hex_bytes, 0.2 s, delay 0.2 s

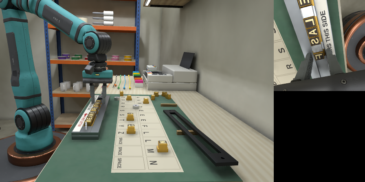R -147 218 772, 0 100 0, -100 0 -5, 32. Camera 263, 1 22 98, 100 -3 0

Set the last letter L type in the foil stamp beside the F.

73169373C7FF802949B55
